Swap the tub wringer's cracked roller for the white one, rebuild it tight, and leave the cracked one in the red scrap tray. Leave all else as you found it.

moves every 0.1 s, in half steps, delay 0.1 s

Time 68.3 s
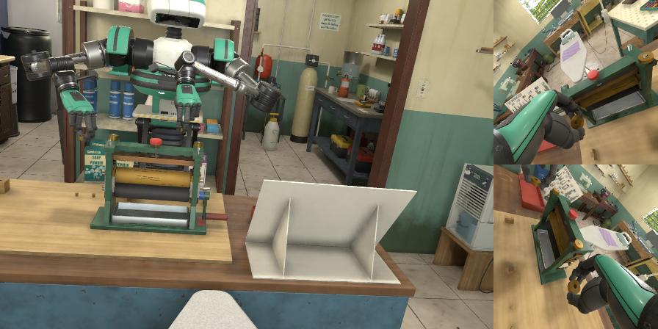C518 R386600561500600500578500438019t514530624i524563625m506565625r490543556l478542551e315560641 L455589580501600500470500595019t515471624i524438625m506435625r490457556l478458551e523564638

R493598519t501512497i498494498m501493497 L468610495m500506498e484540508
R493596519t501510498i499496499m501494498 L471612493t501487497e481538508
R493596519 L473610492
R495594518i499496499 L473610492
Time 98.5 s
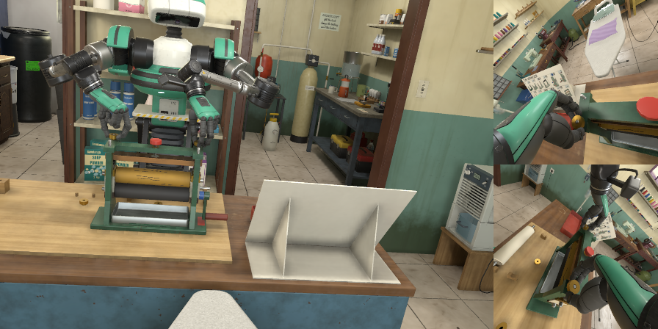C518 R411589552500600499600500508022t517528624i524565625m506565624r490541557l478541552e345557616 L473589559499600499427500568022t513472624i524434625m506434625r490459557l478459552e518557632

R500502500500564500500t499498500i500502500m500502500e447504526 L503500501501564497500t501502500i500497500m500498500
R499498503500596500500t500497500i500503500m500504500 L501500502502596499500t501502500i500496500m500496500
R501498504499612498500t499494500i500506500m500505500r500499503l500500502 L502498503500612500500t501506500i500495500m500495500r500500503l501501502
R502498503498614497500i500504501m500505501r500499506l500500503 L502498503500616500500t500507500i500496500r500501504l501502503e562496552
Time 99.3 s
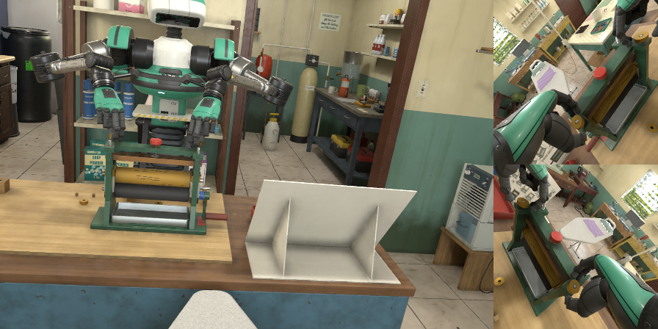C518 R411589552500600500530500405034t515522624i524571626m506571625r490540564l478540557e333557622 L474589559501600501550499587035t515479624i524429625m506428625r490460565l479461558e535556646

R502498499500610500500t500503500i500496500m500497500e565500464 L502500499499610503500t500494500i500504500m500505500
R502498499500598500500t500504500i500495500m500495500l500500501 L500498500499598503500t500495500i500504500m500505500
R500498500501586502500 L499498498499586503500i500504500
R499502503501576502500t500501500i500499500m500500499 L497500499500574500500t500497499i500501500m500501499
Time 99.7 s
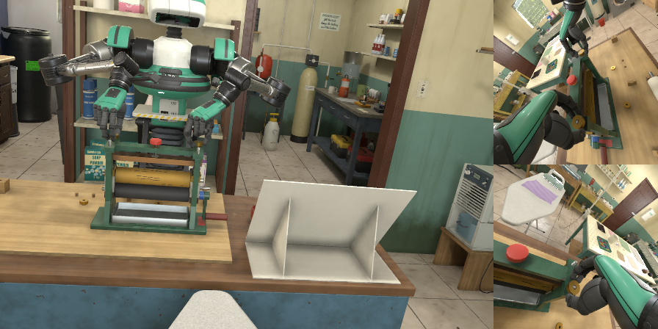C518 R411589552501600499470500405026t515526624i524566626m506566625r491540566l479539559e345557616 L474589559500600500591500542024t515473625i524434625m506434625r490460566l478461559e529557640

R499500503501552502500t501507498i499497499m500499499r500501498l500500499 L497500499500550500500t501489497i499503499m500503498r500499498l501499498
R498500501501502502500t501516496i499492498m500493498r500500497l500500497e505496497 L498500501500502500500t502482494i499506498m500507497r500500497
R498500501501450502500t502519494i499490497m500490497l501500497e457490512 L498498501502450499500t501481494i499507498l501500497e535500527
R498500501501410502500r500500497 L498498501502410499500i499508498m500507498r500500497l501500498
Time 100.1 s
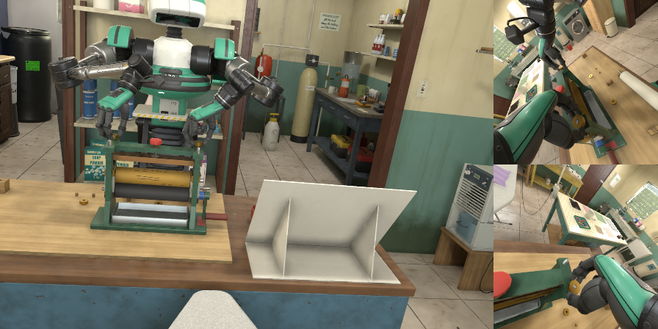C518 R411589552500600500451500413019t515529624i523562625m506565625r491540564l478539557e347557615 L474589559500600500597500522019t516470624i524435625m506436624r490460564l479460558e528556639

R497500502503390501500t501518494r500500497l501501498 L497498502500390500500t501487497i499506499m500505499r500500497l501500498
R497500499503384501500t501517495l500500498 L497498502498386501500r500500497l500500498
R497500499501384502500t500516495r499500497l500500498 L496498501498386501500t502485496i499506498m499506498r500500497l500500498e516508520
R497500499500386500500t499515496i499494499l500500498 L497500499500386500500t503486496l500500498
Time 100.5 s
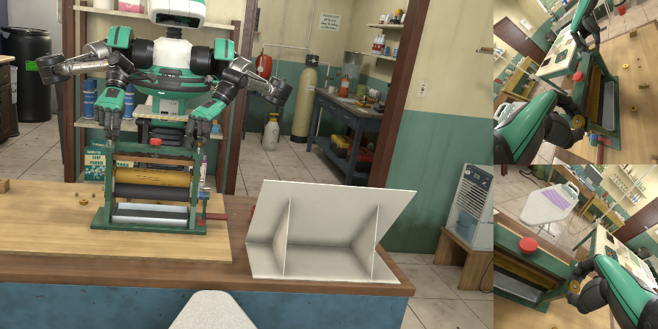C518 R411589553500600501521501402018t516530624i524562625m506564625r491540561l479540555e334556622 L474589559500600500558500582020t514470624i524435625m507436625r490460561l479460555e536556646

R496500498500386500500t499513497i499495499m500494498r500501497l500501498 L497500499500386500500t503488497i499505499m500505498r500499497l500499498
R498502497502386499500t499512497l500501498 L499500498500386500500t503490497i499504499l500499498
R498502497502386499500t498509498i499497499m500496499r500501498 L498500497500388500500e448498451
R498502497502396499500t498507498i499498499m500497499r500501499l500501499 L498500497502398499500m500504499r500499499l500499499
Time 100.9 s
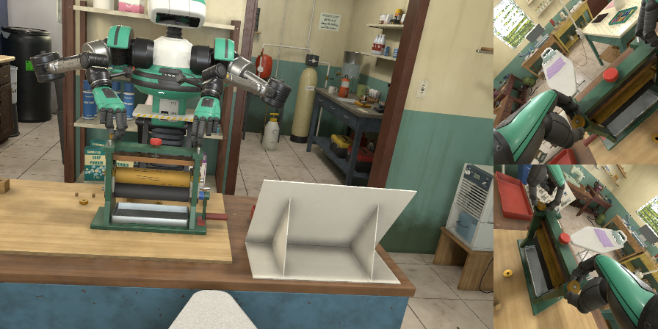C518 R411589553499600500588501453019t516529624i524562625m507564625r490541557l478541552e334557622 L474589560499600500475500597020t514471624i523435625m506436624r490459557l478459552e529558641

R498502497502410499500t498505499m500498500 L498500497502410499500t502493498i500503499m500503499e438490450
R499502496502422499500t499502500i500499500m500499500 L499500498502422499500t501497500i500501500m500501500
R501502497502436499500t500499500i501500500m500500499r500499501l500499501 L499500498501436497500t501500500i500499500m500499500r500501501l500501501
R501504497500482500500i500501500m500501500 L499500498501482497500t501500500i500498500m500498500
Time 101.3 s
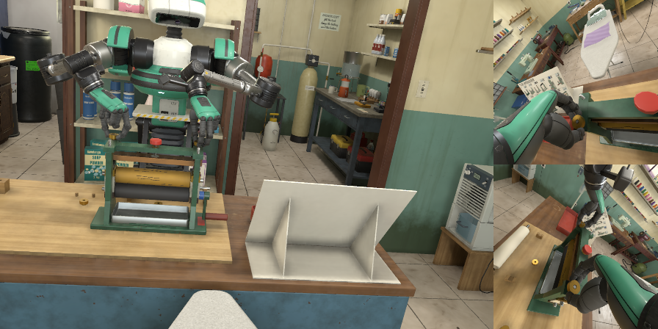C518 R411589553500600500600500501021t517528625i524563625m507565625r490541557l478541551e344556616 L474589559499600499431500573021t514472624i524435625m506436625r490459557l478459551e519557633

R499502498500532500500t499499500i500502500m500502500 L499500498502534499500t501501500i500497500m500498500
R500500500499578498500t499498500i500502500m500503500e438504533 L503500501502580499500t501502500i500497500m500498500
R499498503499604498500t499495500i500506500m500506500r500500501l501500501 L502498503502604499500t500505500i500494500m500495500r500500501l501500501
R502498503499614498500t499494500i499508500m500506501r500500503l501499504 L502498503500614500500t500507499m500494500r500500502l501501504e570492554
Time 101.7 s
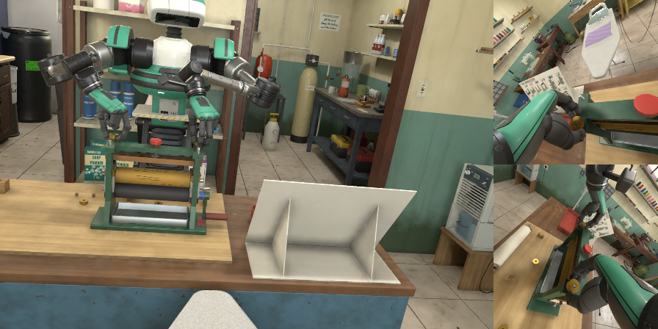C518 R410589552499600500593501464028t516525624i524568625m507568625r491540558l478540553e335556621 L473589559500600500463500593029t515475624i524430625m506432625r490460558l478460553e527557638

R502498503499614498500r500499504e470510523 L501500502500616500500t500505500r500499504
R503498501498614497500t499498500i500502500m500502500l500500503 L503500501500616500500t501502500r500500504l500500503
R502498499499614498500t499503500i500498500m500498500r499500505l500500504 L502500499500616500500t501498500m500501500r500500506l500500504
R502498499499614498500t499505500i500495500m500495500 L502500499499614503500t500494500i500504500m500504500
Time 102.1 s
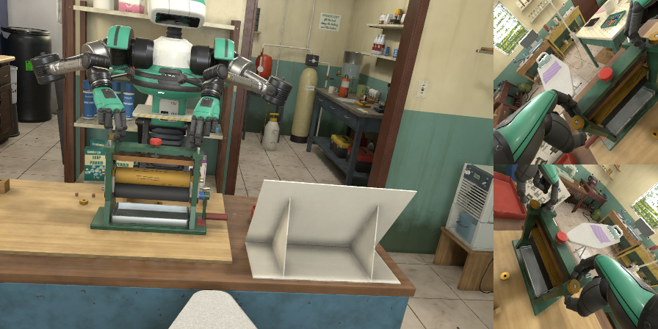C518 R411589553500600500550500413037t516521624i524573625m507573625r491539562l479540557e333558623 L473589560501600501530499595038t515480624i524427625m506427625r490460563l478460557e535556646

R502498499500614500500t500506500i500495500m500495500r500501503 L501498497499614503500t500495500i500505500
R502498499500606500500t500505500i500495500m500494500 L501498497499606503500t500496500m500504500
R502498499500594500500t500504500i500495500 L501498497499594503500t500496500i500504500m500504500
R500500500501580502500t500504499i500498499m500498499e568498471 L500500500499580503500i500503500m500504500
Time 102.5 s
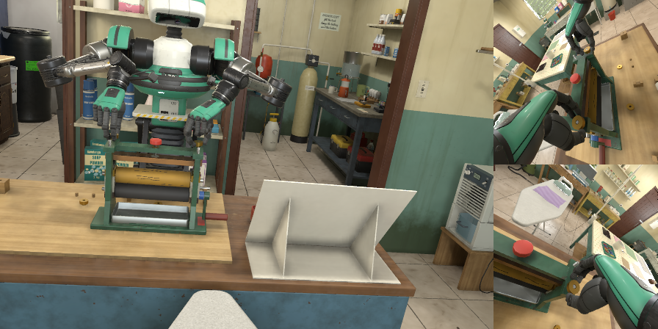C518 R411589552501600500478500403024t515527625i524567625m507566626r490540566l479539560e344559617 L474589559500600500587500549027t515474624i524432625m506432625r490460566l478461560e530557641

R500500500501572502500t501511497i500496499m499495498r500500498l500500498 L498500501500570500500t500501500i500499500m500499500
R501500502501550502500t503518495i499494498m499492497r500500497 L498498501500550500500t500494499i500502500m500502500r500500499l501500499
R501500502501524502500t504519494i499493498r500500497l501500497 Lt501486496i499505499m500506498r500500497l501500497
Rt504519494i499492498m500491497r500500497 L500500500500506500500t501480494i499509498m499509497
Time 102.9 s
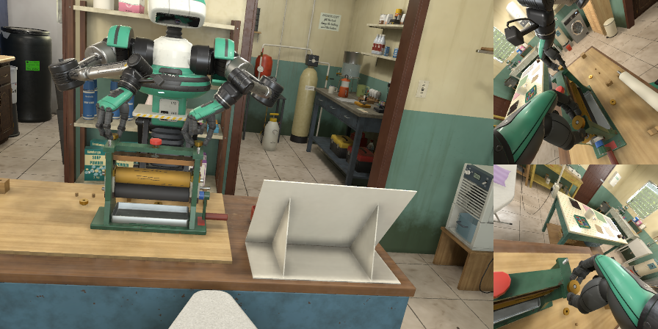C518 R411589553501600499439500420019t514530624i523564625m506564625r490540563l479540557e353559614 L474589559499600500600501509021t516471624i524435625m506435625r490460565l479461558e523556635

Rt504518495r500500497l501501498 Lr500500497l500500497
Rt504516495m500492497r500500497l500500498 Lt501482495i499508498m500509497r500500497
R499500498501492502500t504514496i499494498m500493497r500500497l500500498 L499500498500492500500r500500497l500500498
R499500498501470502500t504512497i499495499m500494498l500500498 L499500498500470500500t500482494i499507498r500500497l501499498
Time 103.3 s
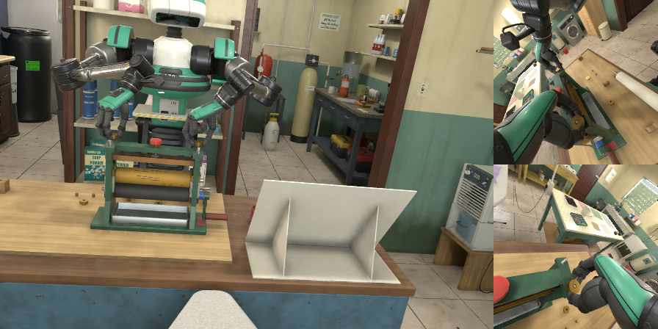C518 R411589553500600500439500420019t514530624i524564625m506564625r490540560l479540555e353559614 L474589559500600500600500509019t516471624i523437625m506436625r490460561l479460555e523556636

R500500500501442502500t503511497m500495498r500501497l500501498 L499500498500442500500t500484495i499506498m499507497r500500497l501499498
R500500500502412499500t502510497i499496499m500496499l500501498e424494527 L501500497502410499500t500486496i499504499m499506498l500499498e557502548
R499500498502392499500m500497499l500501498 L501500497500392500500t500488497i499503499m500505498r500499498l500500498
R499500498500386500500t501509498r499501499 L500500500500386500500l500499498
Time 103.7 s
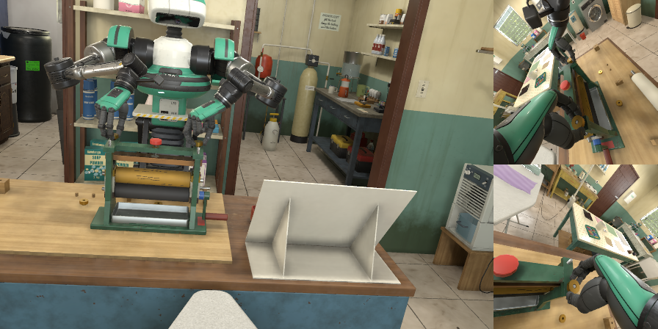C518 R411589553500600500480500402020t516529624i523565625m506564625r491541557l479541552e340558619 L474589559500600501586499552020t516471624i523436625m506436625r490460558l479459553e533556643

R502500499501386502500t500510498i500495499m500496499l500501499 L500500500500386500500t500489497r499499498e517510522
R502502499501386502500t500512497i500493498m500495498r499502499 L501500497501386502500r499499499l500499499
R499502498502386499500 L501500497498384501500
R499502498502386499500t501511497i499495499m500496499 L501500497500384500500m499506498r500498499
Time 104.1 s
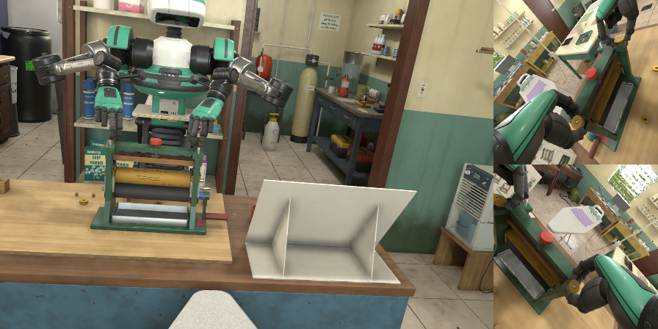C518 R411589553499600500563501423020t516529624i524564625m506564625r490543556l478542551e332557624 L473589559500600500515500599020t515471624i523436625m507435625r490458557l478458551e534558645

R499502498502388499500t500509497i499496499m500497499 L502500499500386500500t502487497e450494451
R502502499500398500500t500509498 L503500498502396499500
R502502499500410500500t500507498i499496499m500498499 L503500498502408499500t501489497i500504499
R501502502501422502500t500503500i500499500m500499500 L503500498502420499500t500496499i500502500m500502500e440496458
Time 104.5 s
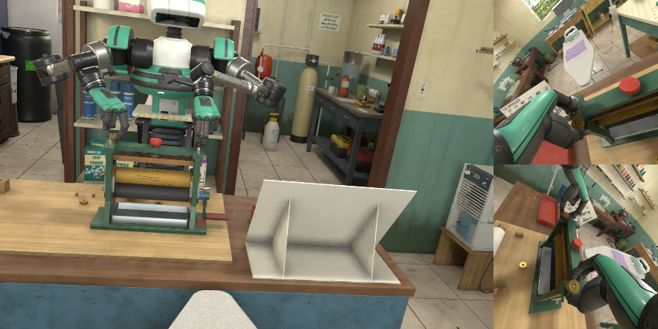C518 R411589552500600500598500482020t516529624i524565625m506564625r490543556l478542551e339558619 L473589559499600499447500585020t515471624i523436625m506436625r490457556l478458551e524557636

R501502502501434502500t500499500i500501500m500501500 L503500501502434499500t499500500i500499500m500499500
R500502500501478502500i500501500m500501500 L503500501503478498500t500501500i500498500m500498500
R500502500500528500500t500499500i500502500m500502500 L503502501503530498500t501501500i500497500m500498500
R498500501500576500500t500498500i500503500m500503500 L504500502502576499500t501502500i500497500m500497500
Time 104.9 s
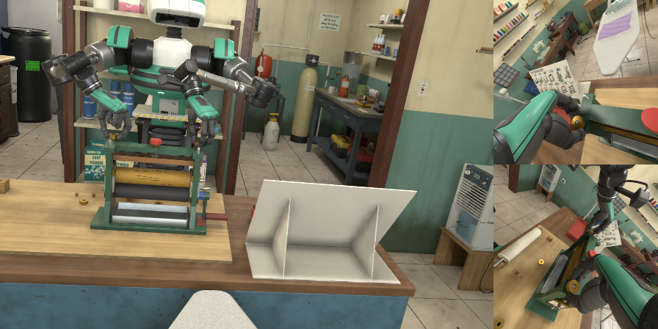C518 R411589552500600500600500500024t516527624i524567625m506565625r490543556l478542551e343557617 L474589559500600500433500574025t515474625i524435625m506434625r490457556l478458551e520557633

R501498504500604500500t500495500i500505500m500506500r500500501l500500501e431500537 L501500504500602500500t500504499i500495500m500495500r500501501l500500501e574496552
R502498503499614498500t499494500i500505500m500507500r500498504l501498503 L502498503500614500500t499506499i500495500m500495500r500500503l500502504
R504496502497614499500r500499503l501497504 L502500503500618500500t500504500i500496500m500496500r500501504l500501503
R503496501499614498500r500498506l500499504 L501500502500616500500i500497500r500501503l501502505
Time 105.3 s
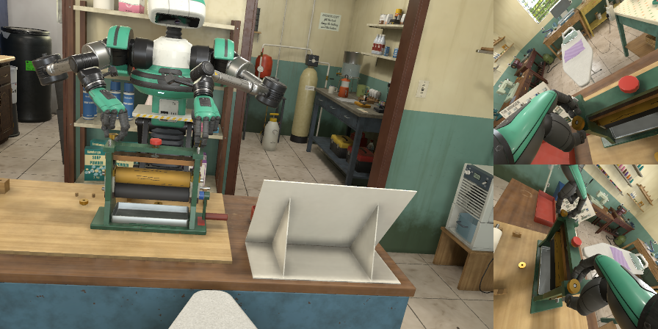C518 R411589553500600501580501440034t516522624i524572625m506572625r490541558l478541553e332557623 L474589559501600501489500599035t515479624i524429625m506428625r490457558l478459553e532556643

R502498499499614498500t500503500i500499500m500499500r500499507l500499506 L502500499499614503500t500499500i500499500m500501500r500502507l501501506
R501500497499614498500t500505500i500496500m500496500 L501500497499614503500t500494500i500503500m500505500
R501498497497614499500t500505500i500496500m500496500 L501500497499614503500t500495500
R502498499498606501500t500505500i500496500m500496500e565498464 L499498498499608503500t500496500i500503500m500505500
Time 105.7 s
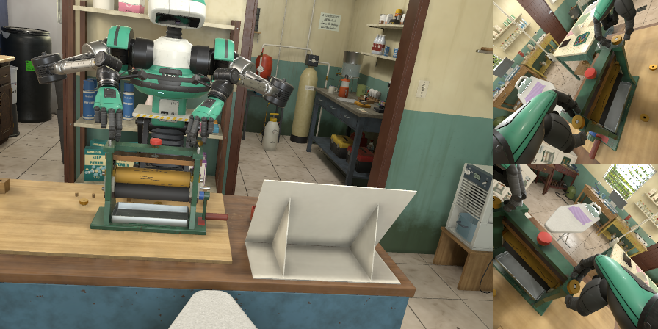C518 R411589552501600500505500400029t515525624i524569625m506569625r490540566l478539560e337558620 L474589559501600501570499572030t515475624i524430625m506431625r490460565l479461560e534557645

R500498500500594500500t500504500i500496500m500496500 L500498500499596503500t500497500i500503500m500504500
R500498500501582502500t499500500i500499500m500498500 L500498500499582503500t500497500i500503500
R500500500501574502500t500505499i500499500r500500499l501500499 L497500499500572500500t500497500i500503500
R500500500501538502500t501512497i499497499m500497499r500500497l501500497 L497500499500536500500t500501500i500499500
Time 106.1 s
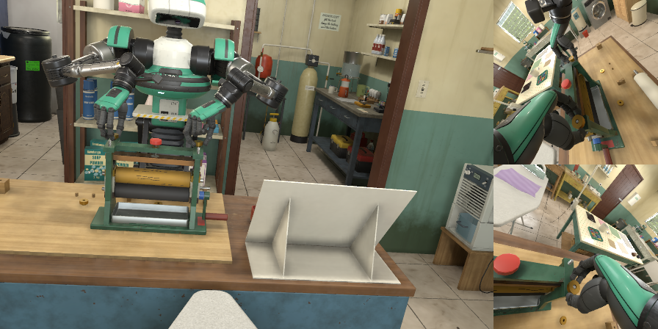C518 R411589552501600500454500411024t515527625i524566625m506566625r490540566l478539560e350558615 L474589559500600500597500526024t515473624i524433625m506435625r490460566l479461560e525557637

R498500501501486502500t502521494i499491498m500492497 L498498501500486500500t500495499i500501500m500503499r500500499l500500499e513496508
R498498501501436502500m500491497r500500497l501500497 L501498502500436500500t501488497i499504499m500506498r500500497l500500497
R496498501501404502500t502519494i499493498r500500497e422492531 L499498503500402500500t501486497i499506499m500506498
R497498499501388502500i499494498l501501498 L498498501500388500500t502487496i499507498m500507497r500500497l501500497
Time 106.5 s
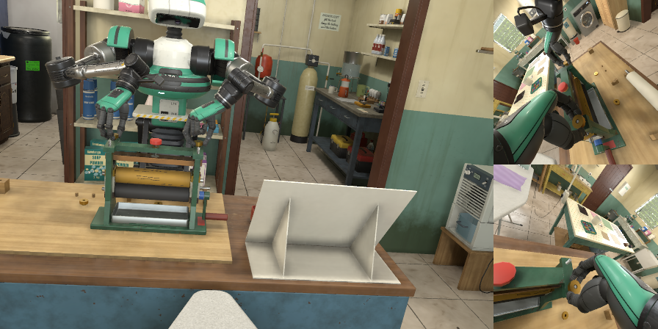C518 R411589553501600500477501403018t516530624i523563625m506565625r490540562l479539556e343558617 L474589559501600500587499550020t514470624i523434625m506436625r490460563l479461557e531557642

R497500499499382503500t501516495i499495499r500500497l500500498 L497498502500384500500t503486496i499507498m500508497r500500497e533502535
R497500499500384500500t499513496i500496499m499494498l500500498 L497498502498386501500t504485495i499508498m500509497l501499498
R496500498500384500500t499512496i500497499m499495498r500501497l500500498 L497498499498386501500r500500497l500500498
R498500497500384500500t498510497m500496499l500501498 L497498499498386501500t504486496i499507498m499508497l500500498
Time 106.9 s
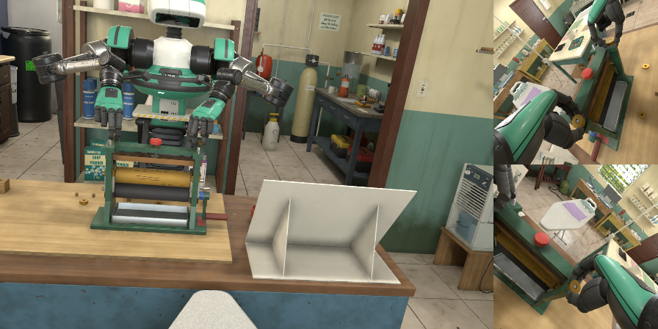C518 R411589553499600501544501410019t516530624i524563625m506565625r490540559l479539554e332556623 L474589559500600500536500593019t514469624i523434625m506437625r490460560l479460555e535557646

R498500497500384500500i499498499r500501498 L496498498500384500500t503487496m499507497r500499497l500500498
R498500497502390499500i499497499r500501498l500501499 L496498498500390500500t503488496i499506498m500506497l500499498
R499502496502402499500t498511497r500501499l500501499 L498498497499400498500t503488497m500506498l500499498e439496449
R501502497502414499500t499507498i500498499m500497499 L498498497499414498500t502492498i500503499m500503499l500500499
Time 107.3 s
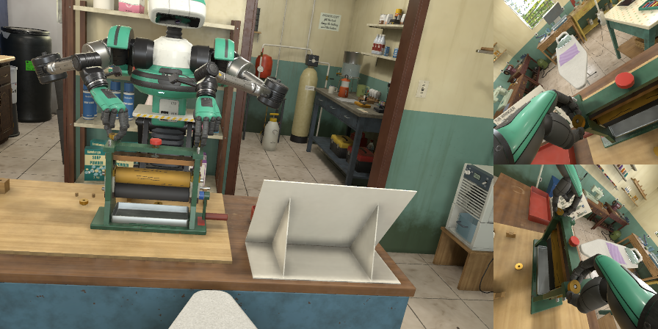C518 R411589553499600500596501473019t516530624i523564624m506565625r490542557l478541551e337557620 L474589560499600500454500589019t514470624i523435624m506438624r490459557l478459552e526557638

R501502497502424499500t500501500i500499500m500499500r500500501l500499500 L498498497501424497500t501498500i500500501m500501500r500500501l500501501
R501500497502448499500t500499500i500501500m500501500r500499501l500499501 L498498497502448499500t501500500i500499500m500499500
R501500497499496498500t499498500i500502500m500502500 L499498498500498500500t501501500i500498500m500498500
R502500499499546498500t499498500i500502500m500503500e460502520 L499500498500548500500t501501500i500497500m500498500
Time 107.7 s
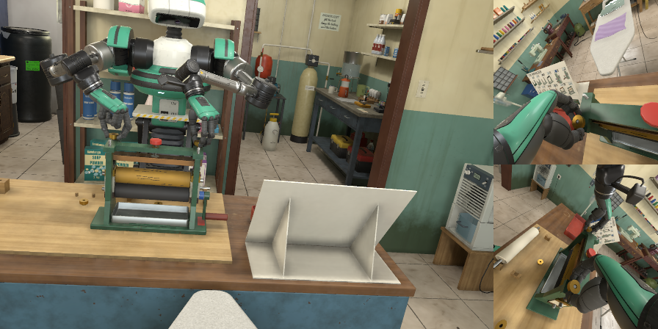C518 R411589552500600500600500505023t517527624i524565625m506566625r490541557l478540552e344557617 L474589559500600500428500570023t513473624i523434625m506436625r490459558l478460553e518557633

R500500500500588500500t499498500i500503500m500503500 L501500502499588498500t501501500i500497500m500498500
R499498503499608498500t499494500i500507500m500505500r500500502l501500502 L501498502499608498500t501505500i500494500m500492500r500500502l501500502e575492553
R501498502499614498500t499494500i500507501m500505500r500498503l501500503 L502498503500616500500t501507500i500496500m500492500r500501504l500500503
R504498502499614498500i500504501r500499505l500499503 L501498502499616503500m500495500r500501504
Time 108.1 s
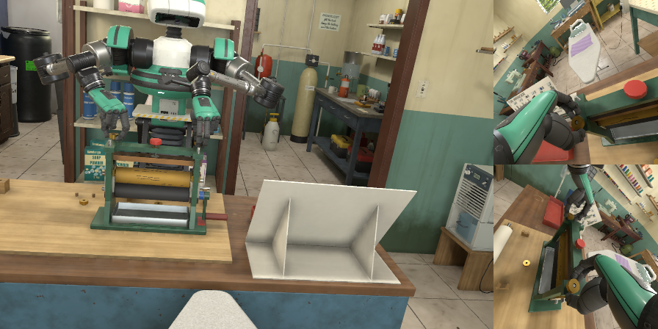C518 R410589552499600500587501450032t516524624i524571625m506571625r490541559l478540553e332556623 L474589559501600500478500597032t515476624i524429625m506430625r490459559l479460554e531556642

R503496501499614498500t499498500r500500504 L502500499499616503500t500502500r500501504l500500502
R502498499499614498500t499505500i500497500m500497500r500501505l500499505 L503500498498614501500t500495500i500502500m500503500r500500504l501501504
R502498499499614498500i500494500m500496500l501500504 L501498497498614501500i500503500m500504500
R502498499499612498500t500505500m500496500e560498464 L499498498499612503500t500495500i500503500m500504500
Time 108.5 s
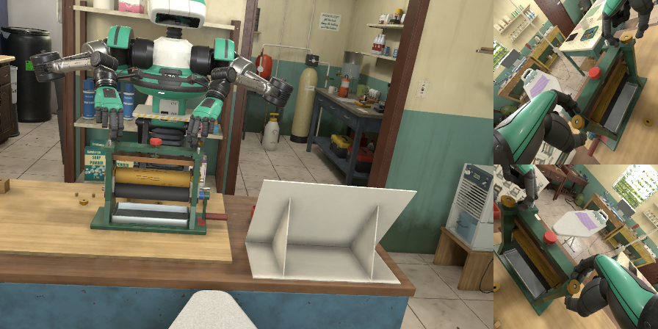C518 R411589553501600501517501401031t515525624i524570626m506570625r490540565l478539559e335556621 L474589559501600501561499579031t515476624i524429625m506430625r491460565l479461559e535557646

R500498500498602501500t500504500i500494500m500496500 L499498498499602503500t500496500i500503500m500504500
R499500498499590503500t500504500m500496500 L499498498499588503500t500496500i500503500m500504500
R500500500501578502500t500501500i500499500m500499500 L500500500500576500500i500503500m500504500
R500500500501564502500t501507498i499497499m500498499r500500499l500500499 L500500500500562500500t500501500i500503500
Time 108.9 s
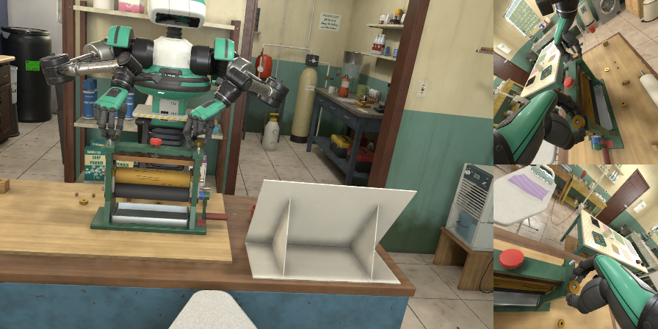C518 R411589552501600499461500408023t514527625i524565626m506566625r490540566l479539559e347557615 L474589559500600500594500533024t516473624i524433625m506434625r491460566l479461559e527557638

R500500500501518502500t502515496i499494498m500495498r500500497l500500497e517496493 L499500498500518500500t500496499i499500500
R500500500501466502500t503519494i499491497m500493497 L499500498500466500500t500489497i500503499m500504498r500500498l500499498
R497498499501420502500r500500497l501500497 L501498502500420500500r500500497l501500497e555502545
R498498501501396502500t503520494i499492498m500493498r500500497 L499498503500394500500t500492498l501500497
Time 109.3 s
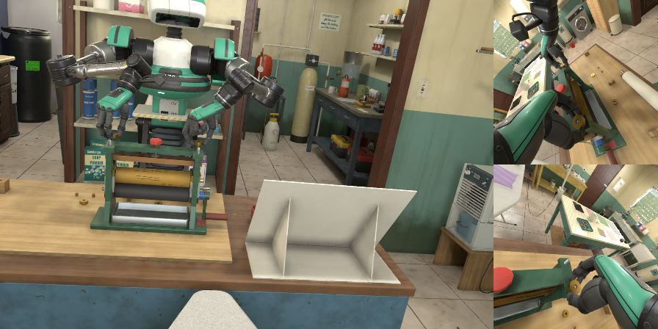C518 R411589552500600499459500409020t514529624i523563625m506564624r490540563l479539557e345556616 L474589559500600500595500531021t515471624i523434625m506436625r491460565l479461558e529557640

R497500499501384502500l501501498 L497498502500386500500t502490497i499503499r500500497l501500497
R499500498501384502500i499491497r500500497l500500498 L496500501498386501500t503488497i499505499m500506498r500500497e522510526
R499500498501384502500t502517495m500494498l500500498 L497498499498386501500t503486496m500507497l500500498
R499500498503384501500t501515496i499493498m500496499r499500497l500500498 L499498498498386501500t504483495i499507498m500508497r499500497l500500498
